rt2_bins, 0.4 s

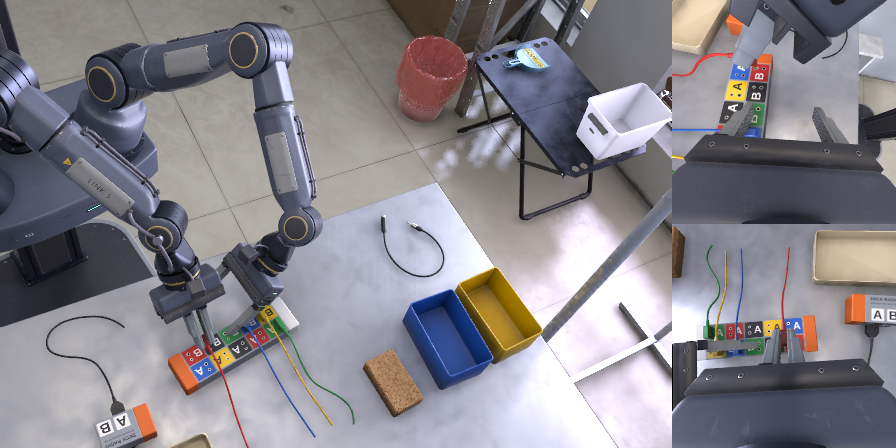R 595 71 92, 57 -1 -82, -1 -100 0, 9. L 543 134 51, 1 -74 -68, -100 1 -1, 85. Camera 1049 -196 1236, -38 44 -82, 59 79 15

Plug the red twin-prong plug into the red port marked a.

0 138 169 128 128 127 128 255 155 180 143 128 128 128 58
